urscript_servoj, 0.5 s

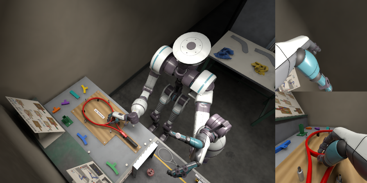R joints 11 8 -20 114 -55 -95 107, 585 -274 59, 57 -27 -78, -6 -96 28, 5, tips 23 50 152, 30 76 154, 6 77 154. L joints 84 29 0 107 39 -90 118, 713 323 907, 69 -71 16, -71 -63 30, 119, tips 21 14 152, 30 -130 154, 6 -130 154. Torso joints 550. Base. Camera 961 322 1596, -44 -35 -83, -68 73 5
servoj([0.1994, 0.1370, -0.3439, 1.9887, -0.9645, -1.6622, 1.8758]) # right
rq_move(244) # right
set_thumb([0.023, 0.050, 0.152]) # right
set_index([0.030, 0.076, 0.154]) # right
set_middle([0.006, 0.077, 0.154]) # right
servoj([1.4737, 0.5136, -0.0009, 1.8677, 0.6815, -1.5705, 2.0522]) # left
rq_move(0) # left
set_thumb([0.021, 0.014, 0.152]) # left
set_index([0.030, -0.130, 0.154]) # left
set_middle([0.006, -0.130, 0.154]) # left
set_torso([0.550])
set_base([0.000, 0.000, 0.0000])

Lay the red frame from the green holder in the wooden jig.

servoj([0.1979, 0.1635, -0.3646, 1.9573, -0.9431, -1.6635, 1.9242]) # right
rq_move(255) # right
set_thumb([0.027, 0.075, 0.141]) # right
set_index([0.029, 0.057, 0.147]) # right
set_middle([0.006, 0.068, 0.151]) # right
servoj([1.4698, 0.5127, -0.0022, 1.8673, 0.6799, -1.5693, 2.0521]) # left
set_thumb([0.021, 0.013, 0.152]) # left
set_base([0.000, 0.000, 0.0001])
